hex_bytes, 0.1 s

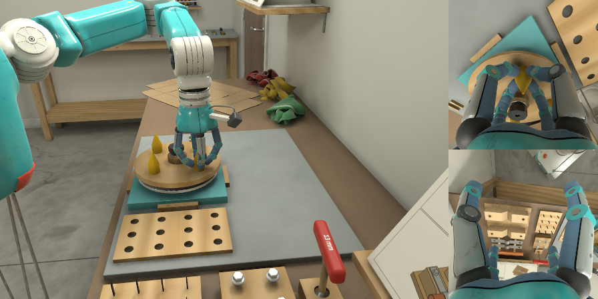R -280 105 141, 0 100 0, 54 0 84, 126, tips 0 -73 123, 72 0 123, 0 72 123, -72 0 123. L -59 339 628, 1 100 0, 25 0 -97, 16, tips 0 15 121, 15 0 121, 0 -15 121, -15 0 121. Base. Camera 425, -1 45 89, 100 2 0

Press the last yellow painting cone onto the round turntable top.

8008008008008008000008008008008008008008008008008008008008028067D1800800800FC4800800800800800800800800800800800800800800800
